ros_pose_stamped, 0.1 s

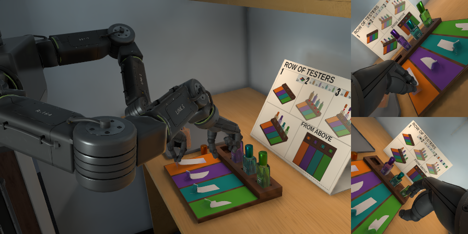R 568 -141 163, 0 0 -100, 95 31 0, 39, tips 13 13 104, 20 65 106, 5 65 105, -8 34 55, -18 33 50. L 478 68 51, 0 1 -100, -100 0 0, 0, tips 12 -31 106, 20 -39 104, 5 -38 105, -8 -36 47, -18 -35 43. Base. Camera 344 -901 604, 13 91 -39, 97 -19 -12
right_pose: {position: {x: 0.5684, y: -0.1406, z: 0.1633}, orientation: {x: 0.588, y: 0.809, z: 0.001, w: 0.000}}
right_gripper: {position: 0.0393}
right_thumb: {thumb_x: 0.0129, thumb_y: 0.0131, thumb_z: 0.1043}
right_index: {index_x: 0.0204, index_y: 0.0649, index_z: 0.1056}
right_middle: {middle_x: 0.0055, middle_y: 0.0651, middle_z: 0.1052}
right_ring: {ring_x: -0.0085, ring_y: 0.0340, ring_z: 0.0553}
right_little: {little_x: -0.0181, little_y: 0.0329, little_z: 0.0496}
left_pose: {position: {x: 0.4781, y: 0.0675, z: 0.0506}, orientation: {x: -0.708, y: 0.706, z: 0.003, w: 0.003}}
left_gripper: {position: 0.0000}
left_thumb: {thumb_x: 0.0122, thumb_y: -0.0306, thumb_z: 0.1060}
left_index: {index_x: 0.0201, index_y: -0.0392, index_z: 0.1045}
left_middle: {middle_x: 0.0049, middle_y: -0.0382, middle_z: 0.1050}
left_ring: {ring_x: -0.0083, ring_y: -0.0357, ring_z: 0.0469}
left_little: {little_x: -0.0183, little_y: -0.0350, little_z: 0.0428}
base: {forward: 0.0000, left: 0.0000, turn_left: 0.000}

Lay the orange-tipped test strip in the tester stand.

right_pose: {position: {x: 0.5684, y: -0.1406, z: 0.1634}, orientation: {x: 0.588, y: 0.809, z: 0.001, w: 0.000}}
right_gripper: {position: 0.0394}
right_thumb: {thumb_x: 0.0130, thumb_y: 0.0131, thumb_z: 0.1043}
right_middle: {middle_x: 0.0054, middle_y: 0.0648, middle_z: 0.1051}
right_little: {little_x: -0.0177, little_y: 0.0330, little_z: 0.0492}
left_pose: {position: {x: 0.4826, y: 0.0689, z: 0.0321}, orientation: {x: -0.708, y: 0.706, z: 0.001, w: 0.003}}
left_thumb: {thumb_x: 0.0138, thumb_y: -0.0523, thumb_z: 0.0974}
left_index: {index_x: 0.0173, index_y: -0.0317, index_z: 0.1012}
left_middle: {middle_x: 0.0041, middle_y: -0.0311, middle_z: 0.1009}
left_ring: {ring_x: -0.0084, ring_y: -0.0357, ring_z: 0.0470}
left_little: {little_x: -0.0177, little_y: -0.0342, little_z: 0.0434}
base: {forward: 0.0001, left: 0.0000, turn_left: 0.000}
